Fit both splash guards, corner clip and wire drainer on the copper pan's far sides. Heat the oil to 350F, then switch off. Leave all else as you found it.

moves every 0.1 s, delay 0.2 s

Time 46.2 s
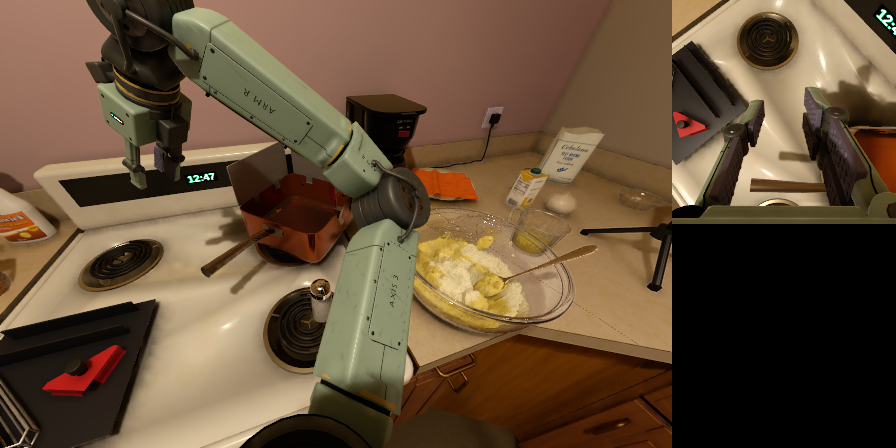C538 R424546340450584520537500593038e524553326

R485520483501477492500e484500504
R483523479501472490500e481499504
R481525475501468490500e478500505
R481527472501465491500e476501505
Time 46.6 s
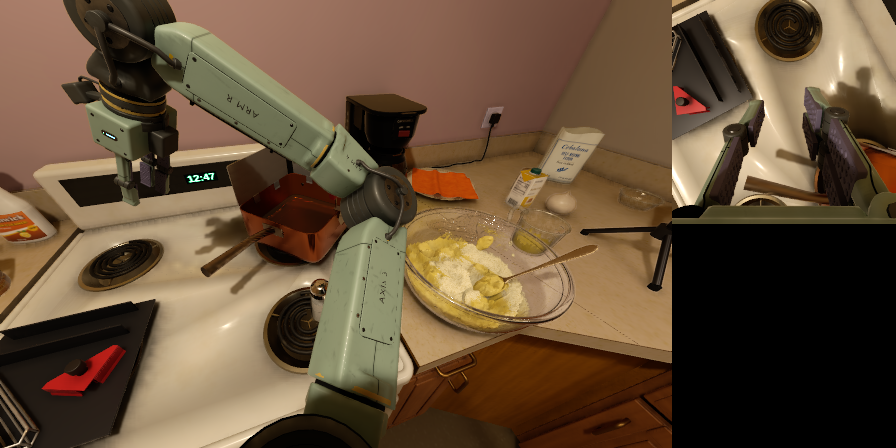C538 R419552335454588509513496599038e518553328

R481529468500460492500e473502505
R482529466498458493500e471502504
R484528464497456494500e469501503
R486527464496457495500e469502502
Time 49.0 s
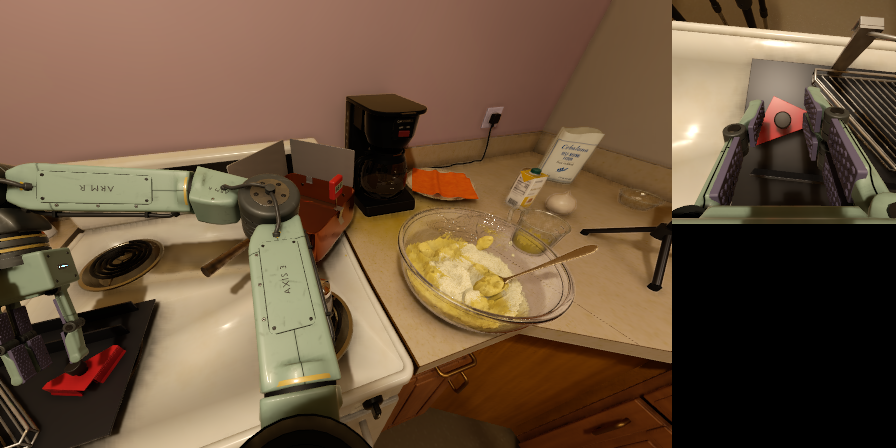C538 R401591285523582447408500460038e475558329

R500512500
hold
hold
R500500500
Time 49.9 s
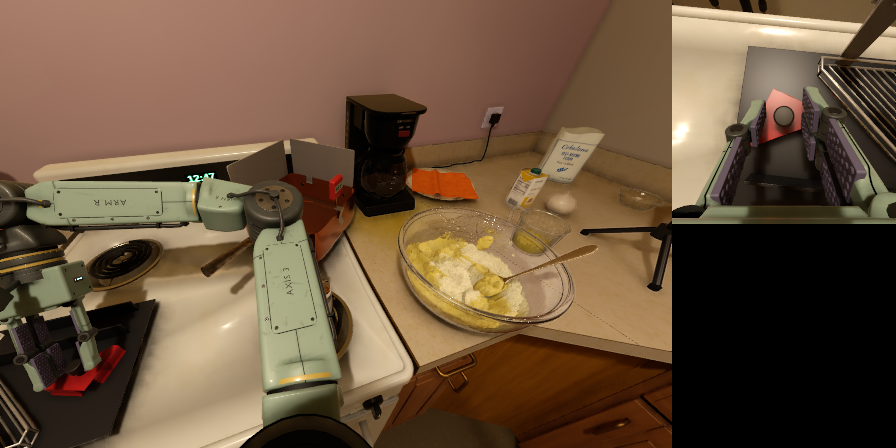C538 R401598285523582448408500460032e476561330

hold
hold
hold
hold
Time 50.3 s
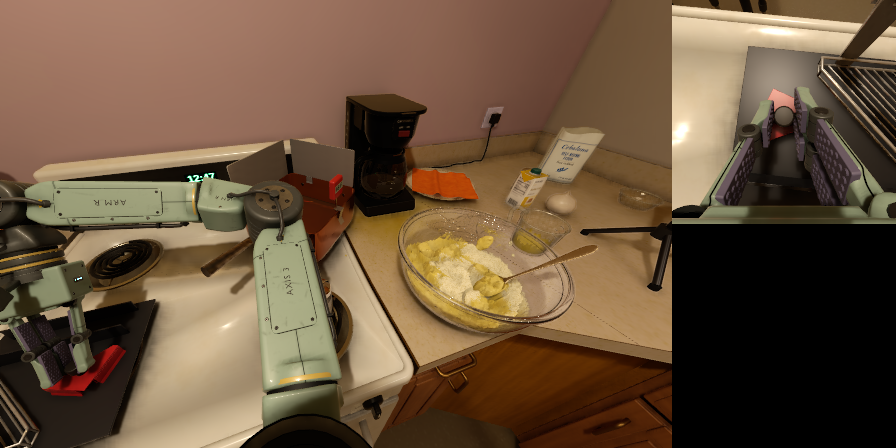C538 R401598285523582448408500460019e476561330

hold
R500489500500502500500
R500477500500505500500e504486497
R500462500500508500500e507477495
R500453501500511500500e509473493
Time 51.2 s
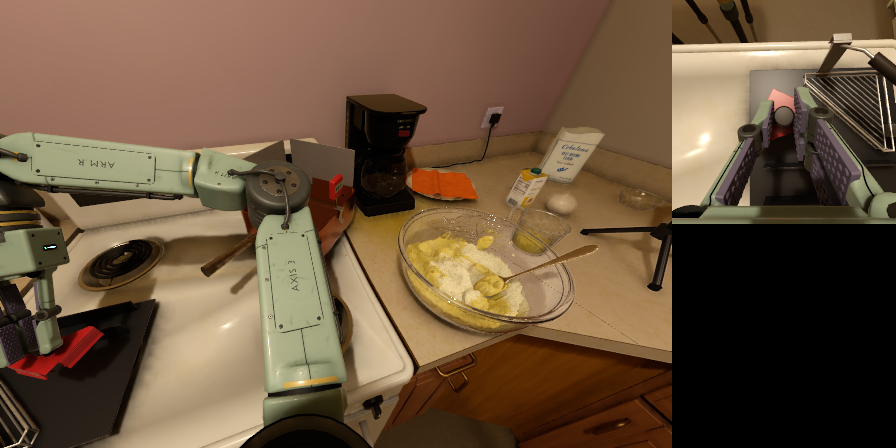C538 R402578286514583445403500475019e480550327

R510483516500519500500e527501504
R511489517500519500500
R512493518499519500500
R512493518499519500500e531502500
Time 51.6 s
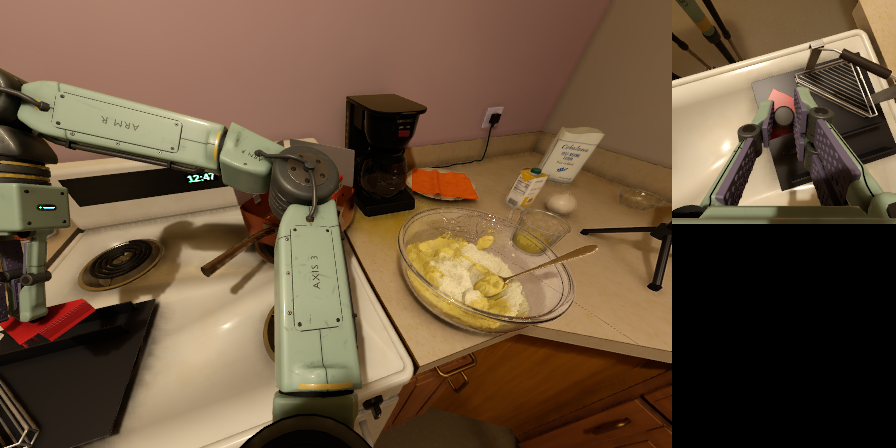C538 R405566291498582443400499502019e491546327

R512493518500520500500e527508502
R511494518500520500500
R512494518500519500500
R512493518500519499500e528500495
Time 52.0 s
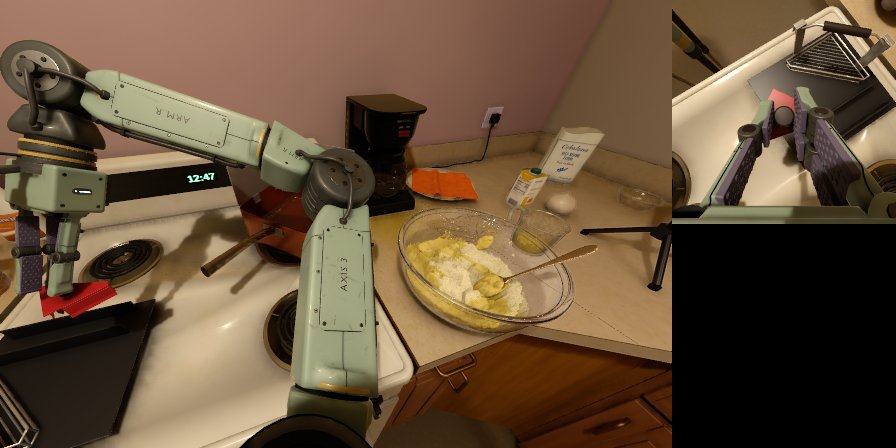C538 R410563298482582446405500530019e504548328

R512493518500519500500e525505497
R512494519500520500500e526504496
R513493519500520500500e528498492
R513493519500519500500e525501493
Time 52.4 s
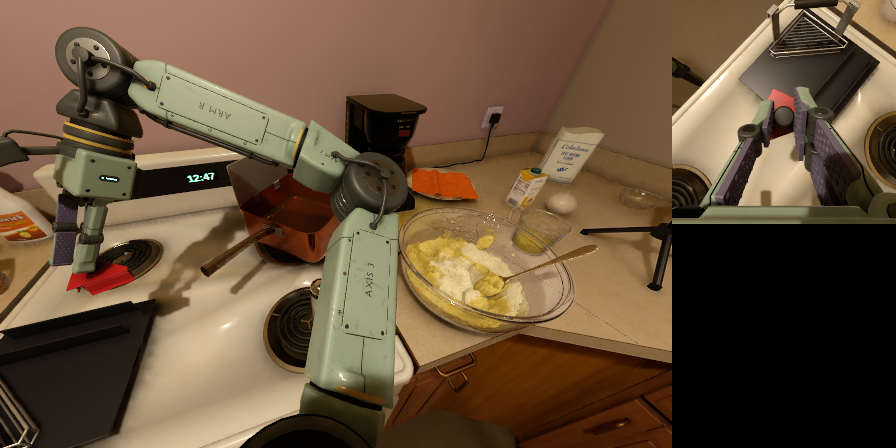C538 R415560306468582453417500556019e516548326

R513493521500519500500e522506495
R514494523500520500500e522504493
R516494523500519500500e525497488
R517493524500520500500
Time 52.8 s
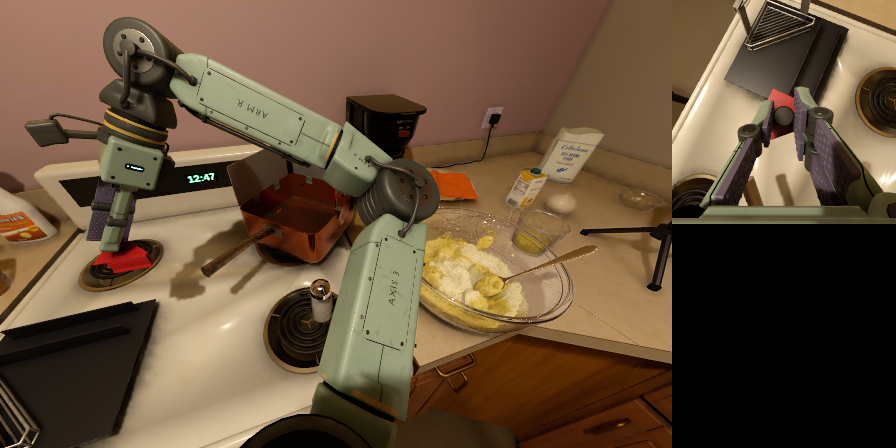C538 R420557314456582464436500577019e526550324

R517493525500520500500
R518494527500520500500
R519494527500519500500e517502491
R518494525500518500500e513506495
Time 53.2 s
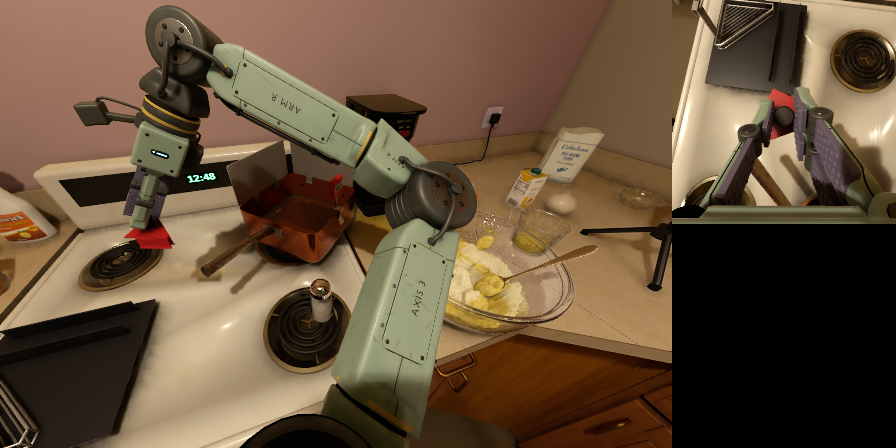C538 R427555324447582478461500592019e537547318

R511497516500511500500
R504498507
hold
hold
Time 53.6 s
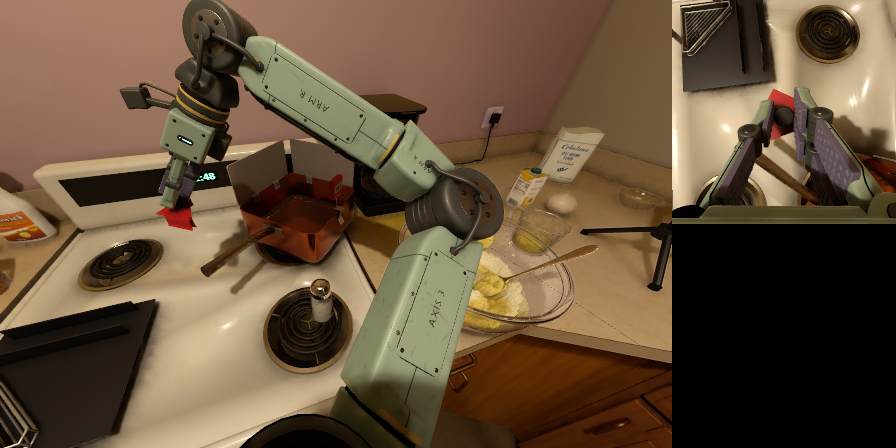C538 R434552334443582490483500599019e542548315

R508498511500508500500
R515495522500516500500
R520493528500520500500e513500491
R519493527500520500500e509502495
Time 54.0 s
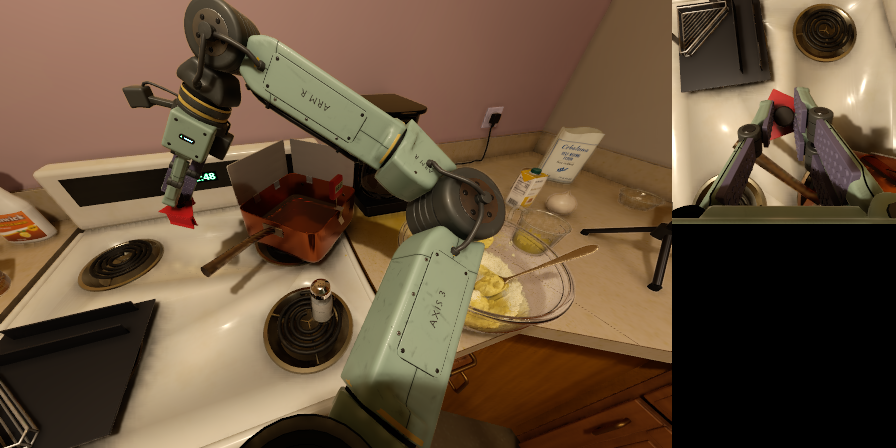C538 R435552336443582493487500599019e543548314

R519494527500520500500e509497492
R520494528500520500500e509492488
R520493527501520500500e506498494
R519494527500520500500e503500497
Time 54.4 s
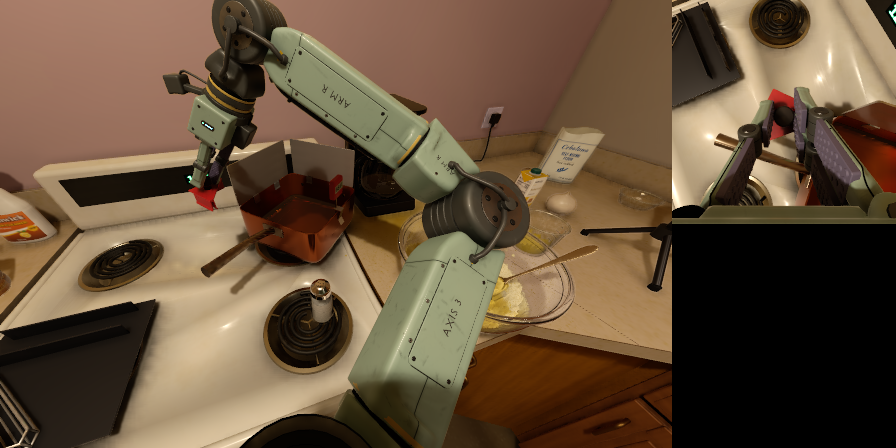C538 R443549347443582509516500599019e548547310

R519494528500520500500e502499498
R519494527500520500500e500499500
R518493528501520500500e499497499
R517494528501519499500e496497501
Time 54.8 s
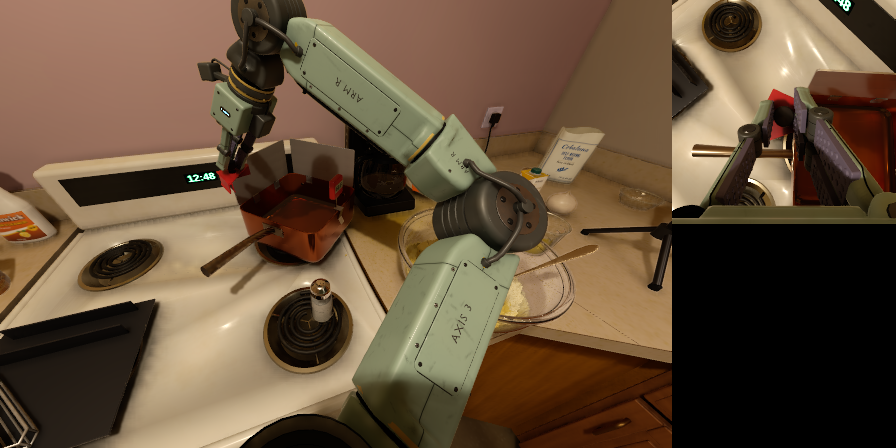C538 R451547359448582525543500590019e550546308

R516495530500520499500e492498505
R514495531500520500500e492497505
R512497533500520500500e489499508
R510497533501520500500e486498509
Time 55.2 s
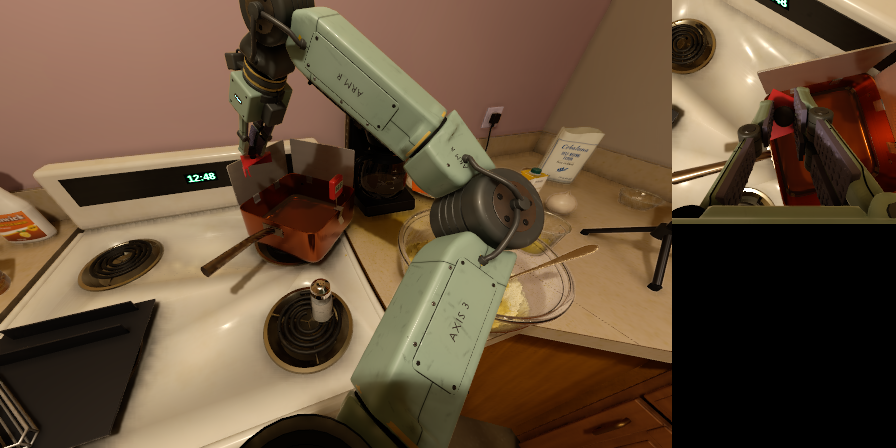C538 R458544371458582538567500574019e548546309

R508498534501520500500e483497510
R506498535501520500500e479498512
R505498536500519500500e476496512
R505498537500520500500e474491510
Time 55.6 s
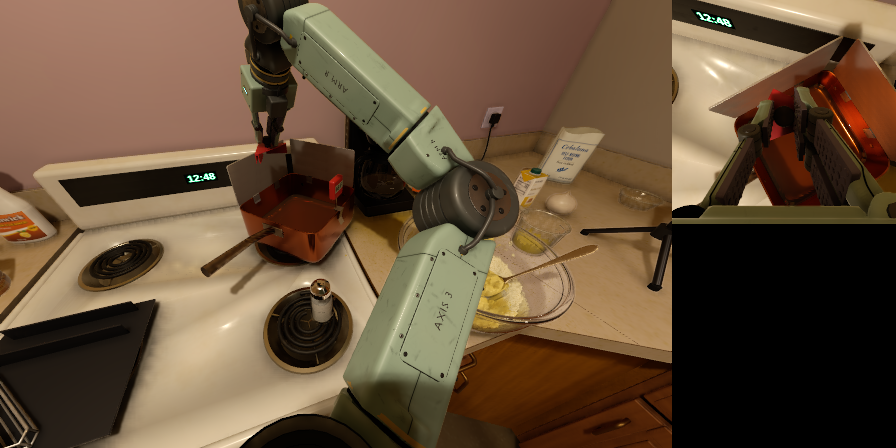C538 R463543385470582549585500552019e543545313

R505498537501520500500
R505498537501520500500e470494511
R505498535501519499500e466499513
R504499533501518499500e465498512
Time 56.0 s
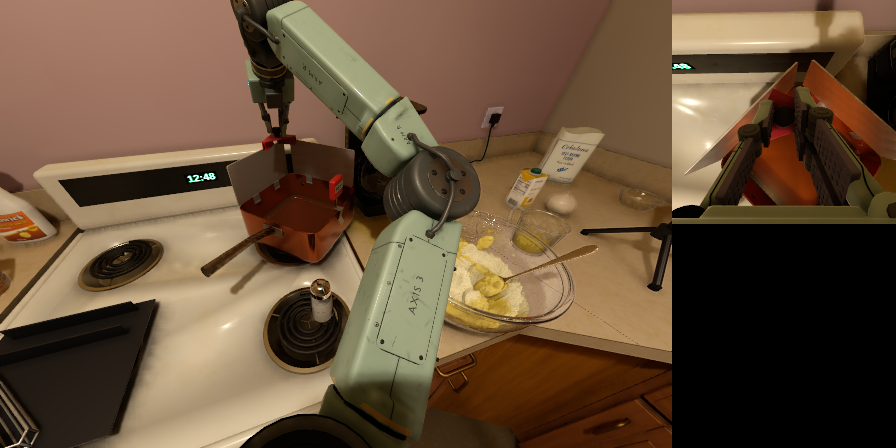C538 R465542400485582555597501526019e532542317

R503499526501514500500
R501499518501509500500
R501499509501505500500
hold
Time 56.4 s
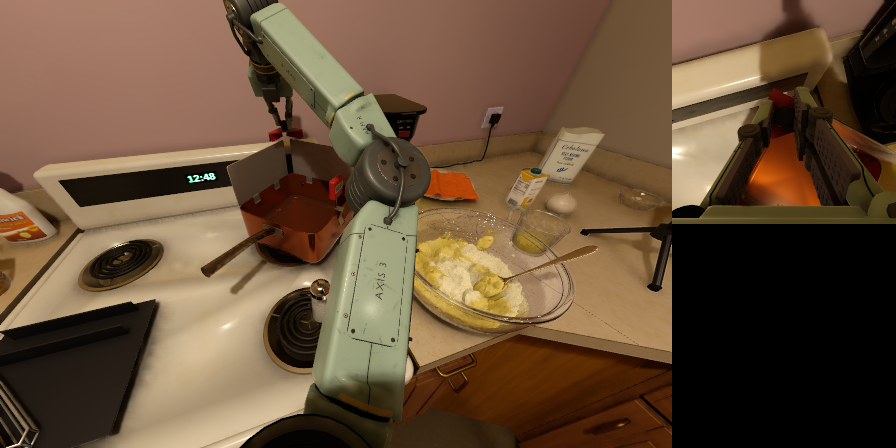C538 R467542414499582557600500501019e518541322

R500500500500500500500
hold
hold
R499505499500499500500
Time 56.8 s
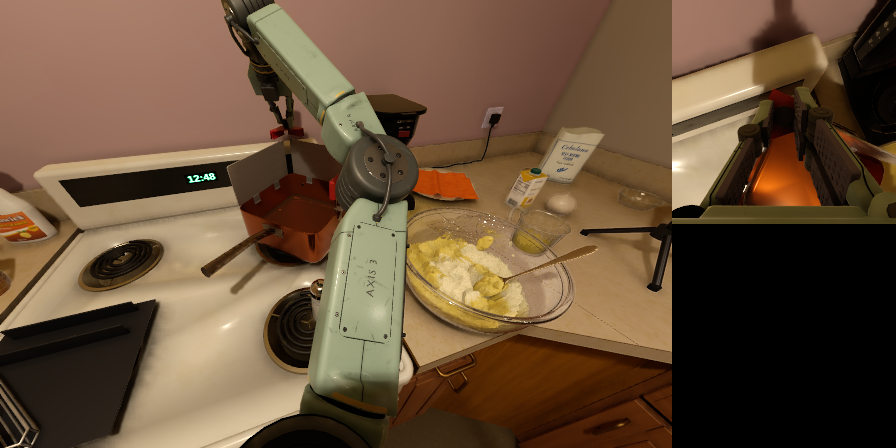C538 R468542416502582558600500497019e516540322

R499510499500498500500
R500512499500498500500
R501511500
R500510500
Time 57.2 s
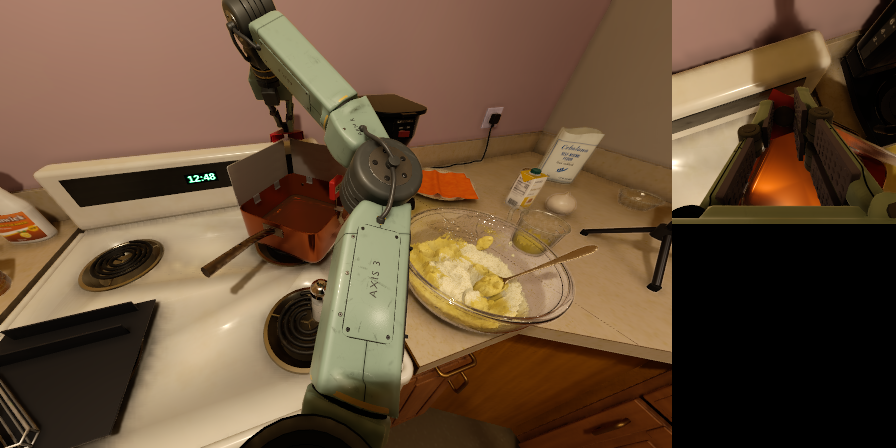C538 R467544416501582558600500498019e517541323

R500511501
R500512502
R500511502
R500510502
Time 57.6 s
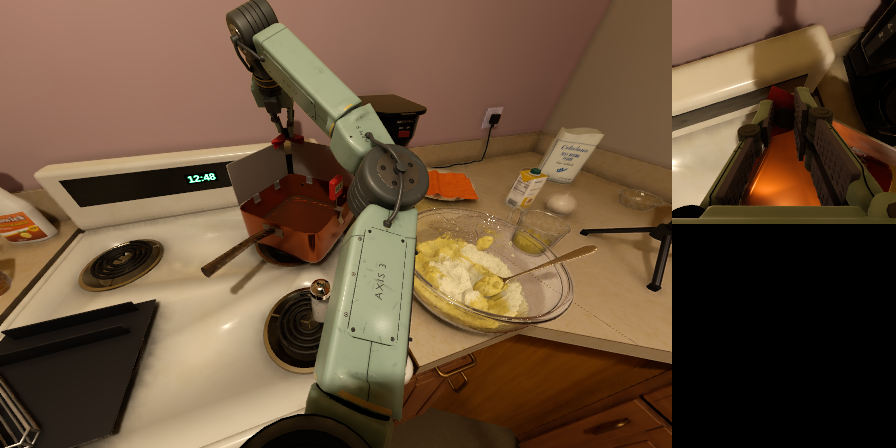C538 R467548416500581558600500499019e520544323

hold
hold
R501509502498500500500
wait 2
R500505501
R500501500498500500510
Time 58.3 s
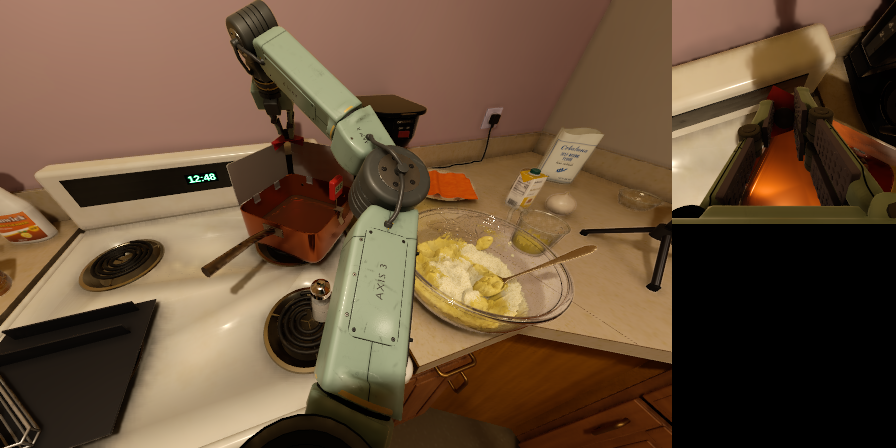C538 R465546418500581559600500500019e520542326

hold
R500500500
hold
hold
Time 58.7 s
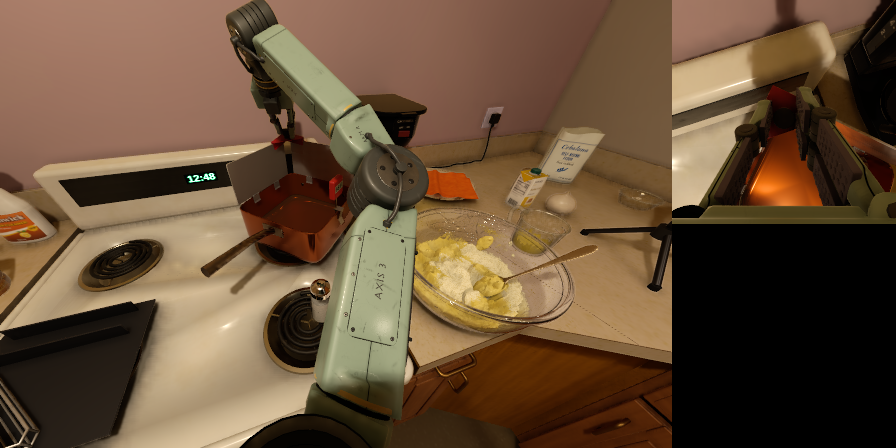C538 R467548415500582557600500499026e520544323

hold
R499493500501497500500
R499487500501494500500
R499489501502489501500
